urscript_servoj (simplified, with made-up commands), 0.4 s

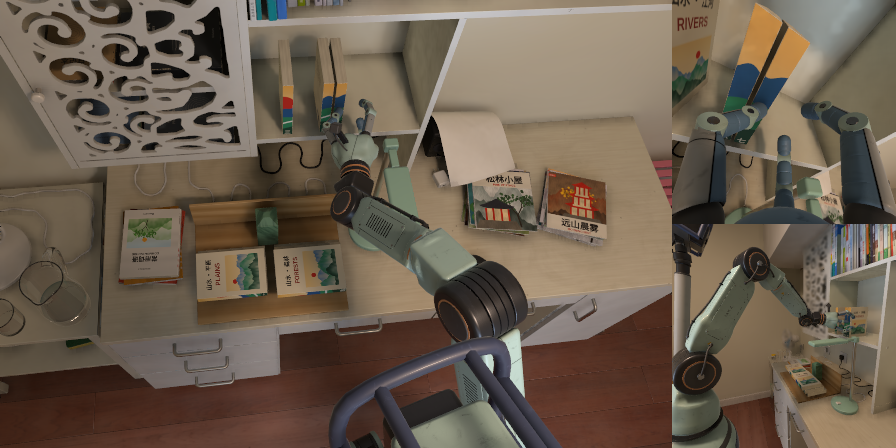R joints -9 19 102 50 -43 52, 688 -21 432, 91 -39 -14, -39 -92 1, 45, tips 0 -31 147, 26 15 146, -26 15 146. Torso joints 254. Base. Camera 33 375 1457, 38 -23 -90, -37 -92 8
servoj([-0.1616, 0.3281, 1.7870, 0.8794, -0.7566, 0.9029])
rq_move(175)
set_thumb([0.000, -0.031, 0.147])
set_index([0.026, 0.015, 0.146])
set_middle([-0.026, 0.015, 0.146])
set_torso([0.254])
set_base([0.000, 0.000, 0.0000])

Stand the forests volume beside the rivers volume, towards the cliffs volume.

servoj([-0.2277, 0.2331, 1.9773, 0.8749, -0.8606, 0.9409])
rq_move(174)
set_thumb([0.000, -0.032, 0.147])
set_index([0.026, 0.016, 0.146])
set_middle([-0.027, 0.015, 0.146])
set_base([0.000, 0.000, -0.0001])
